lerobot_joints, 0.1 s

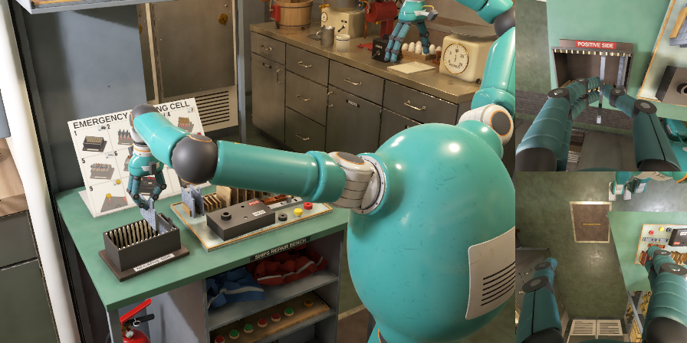R joints 156 80 -104 92 135 -115 -44, 329 -271 457, 0 0 -100, 0 100 0, 126, tips 0 -75 146, 12 74 147, -12 74 147. L joints 101 98 -94 88 -76 81 -78, 445 524 162, 9 5 -99, 4 -100 -5, 0, tips 0 9 145, 12 -7 146, -12 -7 146. Torso joints 481. Base. Camera -717 938 843, 75 -49 -45, -55 -83 -1
{"right_j1.pos": 155.6, "right_j2.pos": 79.5, "right_j3.pos": -103.5, "right_j4.pos": 91.7, "right_j5.pos": 135.1, "right_j6.pos": -114.6, "right_j7.pos": -43.8, "right_grip.pos": 100, "right_thumb_x.pos": 0.0, "right_thumb_y.pos": -74.9, "right_thumb_z.pos": 145.6, "right_index_x.pos": 11.5, "right_index_y.pos": 73.6, "right_index_z.pos": 146.7, "right_middle_x.pos": -11.5, "right_middle_y.pos": 73.6, "right_middle_z.pos": 146.7, "left_j1.pos": 101.0, "left_j2.pos": 97.9, "left_j3.pos": -94.5, "left_j4.pos": 88.1, "left_j5.pos": -76.4, "left_j6.pos": 80.8, "left_j7.pos": -78.1, "left_grip.pos": 0, "left_thumb_x.pos": 0.0, "left_thumb_y.pos": 8.9, "left_thumb_z.pos": 144.6, "left_index_x.pos": 11.5, "left_index_y.pos": -7.4, "left_index_z.pos": 146.3, "left_middle_x.pos": -11.5, "left_middle_y.pos": -7.5, "left_middle_z.pos": 146.2, "t1.pos": 481.4, "forward.pos": 0.0, "left.pos": 0.0, "turn_left.pos": 0.0}

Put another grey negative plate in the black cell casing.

{"right_j1.pos": 155.6, "right_j2.pos": 79.5, "right_j3.pos": -103.5, "right_j4.pos": 91.7, "right_j5.pos": 135.1, "right_j6.pos": -114.6, "right_j7.pos": -43.8, "right_grip.pos": 100, "right_thumb_x.pos": 0.0, "right_thumb_y.pos": -74.9, "right_thumb_z.pos": 145.6, "right_index_x.pos": 11.5, "right_index_y.pos": 73.6, "right_index_z.pos": 146.8, "right_middle_x.pos": -11.5, "right_middle_y.pos": 73.6, "right_middle_z.pos": 146.8, "left_j1.pos": 100.2, "left_j2.pos": 98.1, "left_j3.pos": -94.7, "left_j4.pos": 89.3, "left_j5.pos": -77.4, "left_j6.pos": 79.5, "left_j7.pos": -76.8, "left_grip.pos": 0, "left_thumb_x.pos": 0.0, "left_thumb_y.pos": -9.5, "left_thumb_z.pos": 134.6, "left_index_x.pos": 11.5, "left_index_y.pos": 8.5, "left_index_z.pos": 138.3, "left_middle_x.pos": -11.5, "left_middle_y.pos": 7.6, "left_middle_z.pos": 139.0, "t1.pos": 481.4, "forward.pos": 0.0, "left.pos": 0.0, "turn_left.pos": 0.0}
